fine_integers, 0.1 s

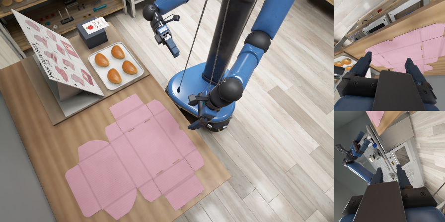R 405 -74 1026, 36 88 -32, -38 -17 -91, 40. L 640 156 1035, 22 -38 -90, 86 50 0, 94. Base. Camera 1042 281 1866, -39 -23 -89, -56 83 2
40508,-7350,102600,-17881,6319,-618,3961,64000,15578,103547,13605,23700,-3158,9400,0,0,0

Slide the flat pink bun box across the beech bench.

40558,-7076,102596,-17911,6326,-624,3961,64051,15861,103455,13601,23690,-3195,9400,429,2217,-311
